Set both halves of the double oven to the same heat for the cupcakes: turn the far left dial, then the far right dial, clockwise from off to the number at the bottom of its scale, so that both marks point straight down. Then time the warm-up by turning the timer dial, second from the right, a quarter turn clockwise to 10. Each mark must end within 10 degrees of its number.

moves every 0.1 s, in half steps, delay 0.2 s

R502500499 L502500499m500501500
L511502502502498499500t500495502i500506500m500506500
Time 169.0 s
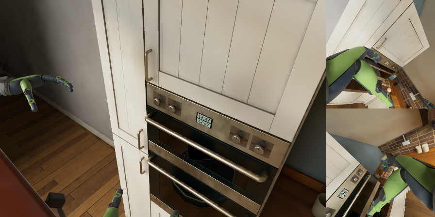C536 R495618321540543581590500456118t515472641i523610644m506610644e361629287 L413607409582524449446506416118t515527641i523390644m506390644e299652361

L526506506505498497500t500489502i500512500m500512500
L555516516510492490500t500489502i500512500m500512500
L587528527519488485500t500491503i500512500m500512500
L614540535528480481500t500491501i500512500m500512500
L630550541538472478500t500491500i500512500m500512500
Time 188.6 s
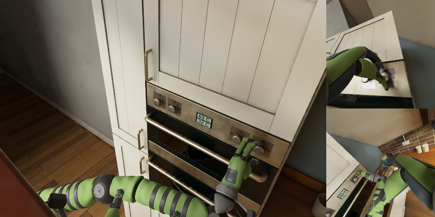C536 R496618320540543581590500456118t515472641i523610644m506610644e360629287 L582643383572510569518593468049t515491646i523427644m506427643e457678371

L504498509t500488501i500512500m500511501
L502498506t500494500i500507500m500512500
L501498504t500501500i500505500m500506500
Lt500495501i499504499m500501499
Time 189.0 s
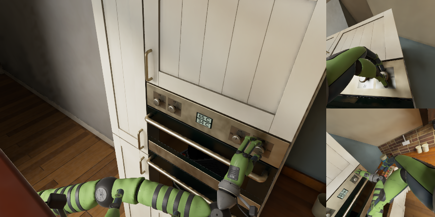C536 R496618320540543581590500456118t515472641i523610644m506610644e360629287 L584642385572510569518593468030t515483647i523437644m506438644e458680370

L499498503t501477500i498513495m500504497
Lt502460497i497520491m500509495
Lt503457495i497523490m499512495
Lt504458495i497523490m499514495
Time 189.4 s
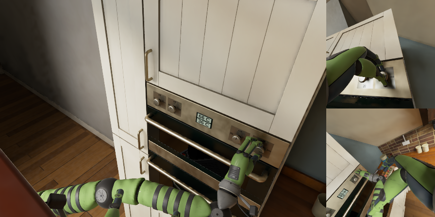C536 R496618320540543581590500456118t515472641i523610644m506610644e360629287 L584643385572510569517593468026t514479647i523440643m506437643e458680370

hold
L497496507501500502500t505462496i496520492
L497496507506498508500t505465497i496518493m500512495
L497496507515498519500t505469498i497516494
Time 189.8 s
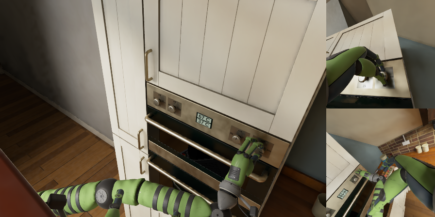C536 R496618320539543581590500456118t515472641i523610644m506610644e360629287 L584643385572510569517593469024t513479647i524441643m505438644e458680370

L496496505527496535500t505471499i498515495m501510496
L498494504538494552500t504472499i498514495
L499494503548492566500t504473499
L501494502557490575500
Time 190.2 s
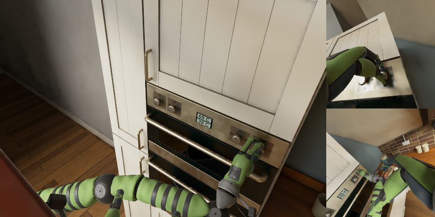C536 R496618320539543581590500456118t515472641i523610644m506610644e360629287 L584643385569512571503598481025t514479647i524441643m506438644e456675375

L501496502562490579500
L501496502563492578500
L501498502563492578500
L501498502563494573500
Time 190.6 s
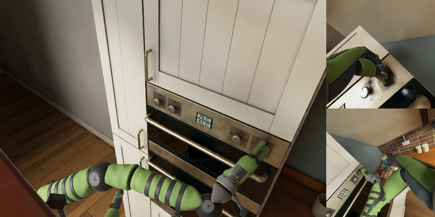C536 R496618320539543581590500456118t515472641i523610644m506610644e360629287 L584643385559514579462592512025t515480647i524441643m506439643e451667380

L501498502561494570500
L499498503556496563500
L499498503551496560500m500507497
L499498503543498548500
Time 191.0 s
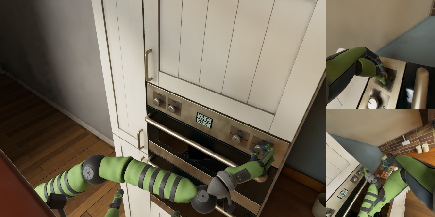C536 R496618320539543581590500456118t515472641i523610644m506610644e361629287 L584643384552506585428556540024t516480647i524441643m506439643e447662381

L499498503532498536500
L499496503520498522500
hold
hold
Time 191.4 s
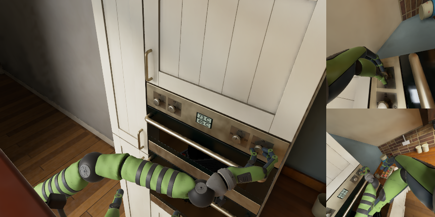C536 R496618320539543581590500456118t515472641i523610644m506610644e361629287 L584643384550501586419534547024t516480647i524441643m506440643e446660381

L499494506501500502500
Lt501471499m500506498
hold
Lt501478500i498511497m500505499
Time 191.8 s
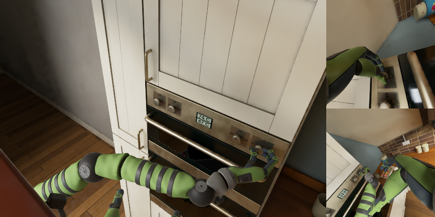C536 R496618320540543581590500456118t515472641i523610644m506610644e361629287 L584643384550501586418532547024t516480647i524441643m506440643e445660381

L498496504t500493500i499504499m500502499
L497496502t501500500i500499500m500499500
Lt500501500i500498500
Lt500501500i500498500m500498500
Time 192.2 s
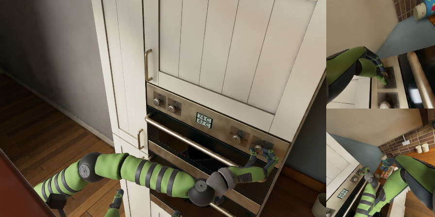C536 R496618320539543581590500456118t515472641i523610644m506610644e361629287 L584643384550501586418532547027t516482647i524441643m506439643e445660381

L497496502t500501500i500497500m500497500
L496496501t500505500i500493500m500493500
L488496489t500510499i500487500m500489500e499500503
L476496475499500498500t499510499i499488501m500492501
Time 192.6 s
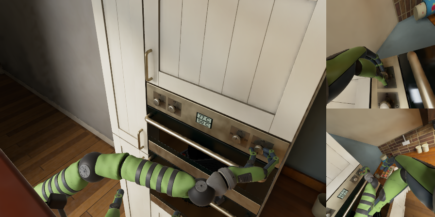C536 R496618321539543581590500456118t515472641i523610644m506610644e360629287 L584643385550501587418532547036t516485647i524435643m506434643e445660381

L461496461487500485500t499505500i499494501m500495501
L448496460473498468500t499501500
L441496463458496449500t500499500
L435498472447494434500i500501500
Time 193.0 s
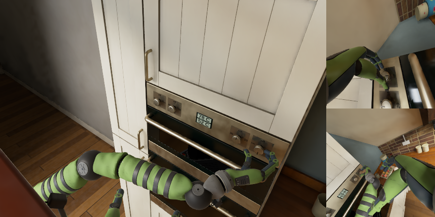C536 R496618321539543581590500456118t515472641i523610644m506610644e360629287 L579643380550503587420540545051t515492646i523426644m506427644e443657382

L434496485438494421500
L433498498434494415500
L438496516431498407500
L443496534431502404500e514516517
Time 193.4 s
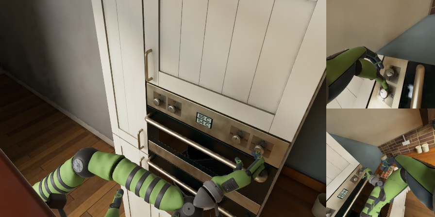C536 R496618320539543581590500456118t515472641i523610644m506610644e360629287 L568643377551513585448584519050t515492646i523427644m506427644e441655382

L454496553433504403500e518524526
L469496568437506409500
L493498575451506429500
L514498573467502452500
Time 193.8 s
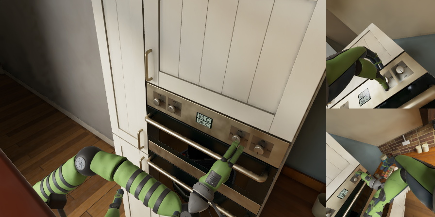C536 R496618320539543581590500456118t515472641i523610644m506610644e361629287 L562642385561515578498599483050t515492646i523427644m506427644e443657386

L526498562483500475500
L527498547
L522498531
L513498523t500497500i500503500m500503500
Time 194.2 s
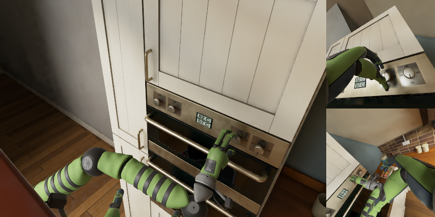C536 R496618321540543581590500456118t515472641i523610644m506610644e360629287 L566642395564514576513595472050t515492646i523427644m506427644e446662388

L507498514t500492501i500509500m500508500
L504498509t500488501i500512500m500512500
L502498506t500499500i500501500m500501500
L501498504t500489501i499506498m500503499
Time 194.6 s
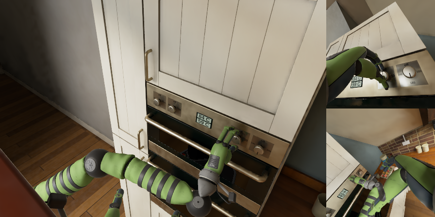C536 R496618321540543581590500456118t515472641i523610644m506610644e360629287 L568642397564513576513595472036t515485647i523435644m506434644e447664389

L501498504t501475500i498513495m500506497
Lt502458497i497524491m499513495
Lt503458496i498523491m499512496
Lt503459495i498523491
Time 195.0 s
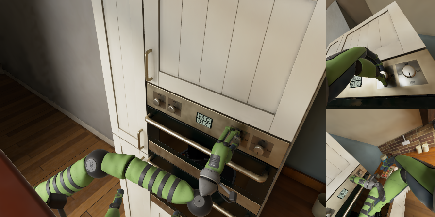C536 R496618320540543581590500456118t515472641i523610644m506610644e360629287 L569643397564514576513595472027t514479648i522438643m506437643e448664389

Lt504459495m500512496
hold
L496496505t506460495
hold
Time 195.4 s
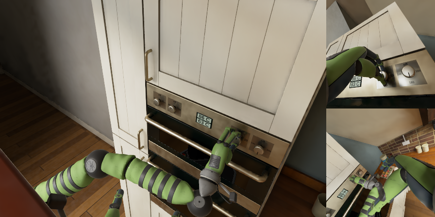C536 R496618320540543581590500456118t515472641i523610644m506610644e360629287 L569643397564513576513595473025t512478648i524440643m506438643e448664388

hold
L498494504503500505500
L498496504509500513500t507460495m500512495
L498494504519500528500
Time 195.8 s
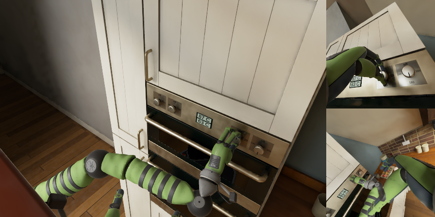C536 R496618320539543581590500456118t515472641i523610644m506610644e360629287 L569643397564513576513595473025t513478647i525440643m506438643e448664389

L498494504531500542500
L498496501543500558500
L498496501553498570500
L500496500559498578500t507459495m500511496
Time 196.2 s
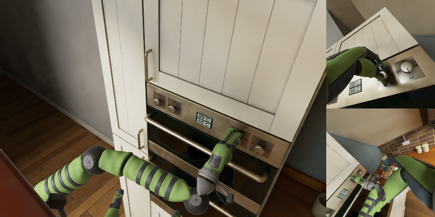C536 R496618320539543581590500456118t515472641i523610644m506610644e360629287 L568643397560514579489599492025t514479647i525440643m506438643e444660391

L500496500563498581500
L500498500562500583500
L500498500561500582500
L500498500559500578500e462468512
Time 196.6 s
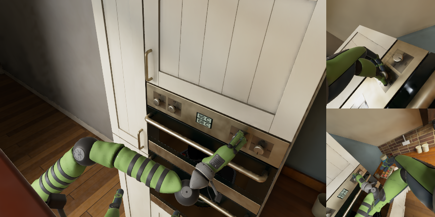C536 R496618321539543581590500456118t515472641i523610644m506610644e361629287 L568643397554511583452585520024t516479647i525440643m506439643e436652394

L501498502556500573500
L501500502551500567500
L500500500545500559500
L500498500536500545500
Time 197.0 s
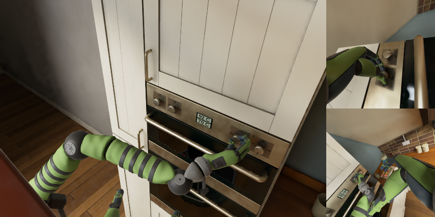C536 R496618320540543581590500456118t515472641i523610644m506610644e361629287 L568643397551505586423548542024t516479647i525440643m506439643e430647395

L500498500526502533500
L500498500514502520500
L500498500507500510500
hold
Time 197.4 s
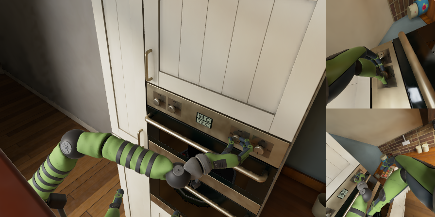C536 R496618321539543581590500456118t515472641i523610644m506610644e361629287 L568643397550501586416523549024t516479647i525440643m506439643e429645395

hold
hold
Lt502477499i497512496m500505498
Lt500498500i500501500m500501500
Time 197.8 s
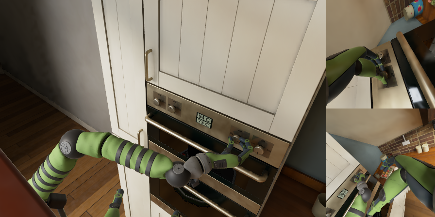C536 R496618321540543581590500456118t515472641i523610644m506610644e361629287 L568643397550501587415521549024t516479647i525440643m506439643e429645394

L499498498t500501500i500499500m500499500
Lt500501500i500498500m500498500
Lt500500501i500498500m500497500
L496498498t500501500i500497500m500497500
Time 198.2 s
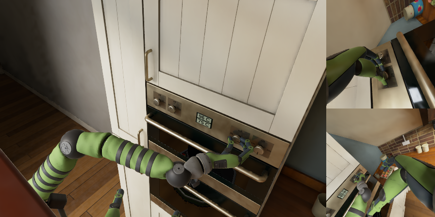C536 R496618320540543581590500456118t515472641i523610644m506610644e361629287 L568643397550501587415521549030t516483647i524438643m506438643e429645394

L490496492t500508499i500490500m500491500
L482496481t500505499i499495500m500496500
L468496461t500509499i499492501m500492501
L456496443t500511499i499490501m500490501
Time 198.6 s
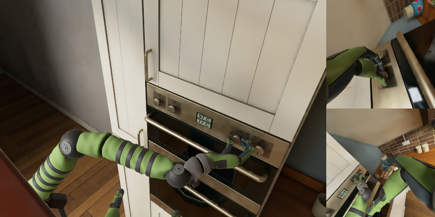C536 R496618321539543581590500456118t515472641i523610644m506610644e360629287 L568643396550501587415521549042t516488646i524431643m506431643e428645394

L438498421t500515498i499484501m500484501
L425498406t500512498m500487500
L420498398
L422498401
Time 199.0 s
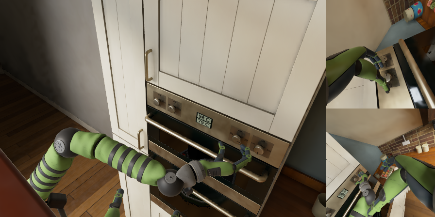C536 R496618321539543581590500456118t515472641i523610644m506610644e360629287 L557643383550501586415521549072t515503645i523416644m506415644e423641392

L437498422
L454498444
L474500469
hold
